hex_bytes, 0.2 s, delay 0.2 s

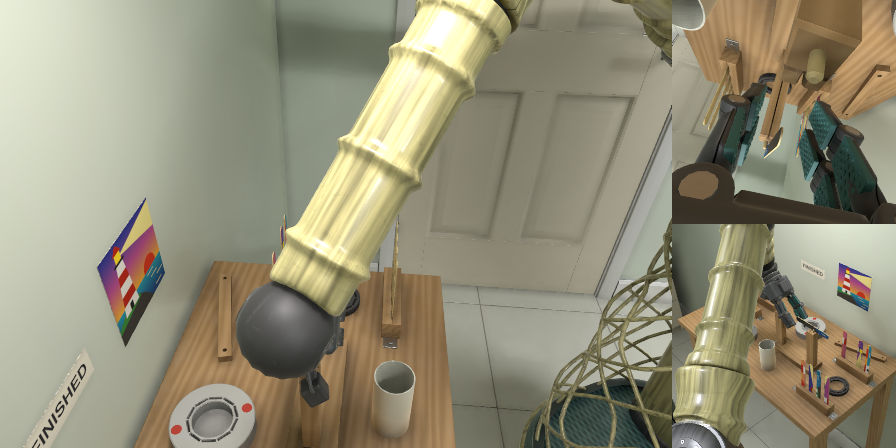R -28 520 480, 7 72 69, -100 0 9, 44. Base. Camera 691, 0 60 80, 100 0 0

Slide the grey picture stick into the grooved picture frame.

77F8078337F49A98059B6800800800
